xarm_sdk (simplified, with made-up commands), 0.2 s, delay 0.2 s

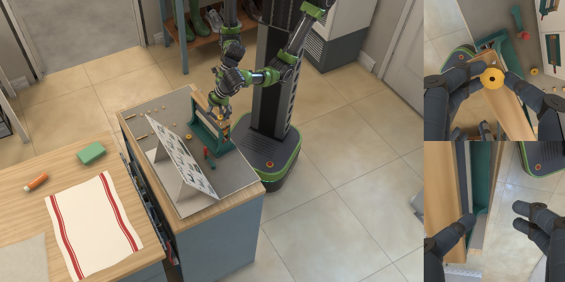R 482 -25 1118, 2 3 -100, -96 28 -1, 43, tips 0 -31 145, 12 30 146, -12 30 146. L 620 30 1139, -3 4 -100, 58 -82 -5, 19, tips 0 18 145, 12 -17 146, -12 -19 147. Base. Camera 1703 660 2571, -52 -33 -79, -51 86 -2
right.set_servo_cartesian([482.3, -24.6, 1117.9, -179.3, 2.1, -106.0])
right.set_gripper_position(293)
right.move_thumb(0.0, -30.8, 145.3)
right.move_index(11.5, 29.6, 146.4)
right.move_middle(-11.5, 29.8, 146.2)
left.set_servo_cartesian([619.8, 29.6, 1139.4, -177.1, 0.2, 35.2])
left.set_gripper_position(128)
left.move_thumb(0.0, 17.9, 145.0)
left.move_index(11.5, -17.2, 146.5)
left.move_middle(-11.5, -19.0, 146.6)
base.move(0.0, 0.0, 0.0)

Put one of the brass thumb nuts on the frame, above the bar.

right.set_servo_cartesian([482.2, -24.7, 1117.9, -179.2, 2.1, -106.0])
right.set_gripper_position(295)
right.move_thumb(0.0, -30.7, 145.4)
right.move_index(11.5, 30.0, 146.5)
right.move_middle(-11.5, 30.2, 146.2)
left.set_servo_cartesian([620.2, 30.0, 1120.0, -176.0, 0.4, 35.2])
left.set_gripper_position(27)
left.move_thumb(0.0, 2.6, 139.0)
left.move_index(11.5, -4.4, 141.8)
left.move_middle(-11.5, -6.8, 142.8)
base.move(0.2, 0.2, 0.0)
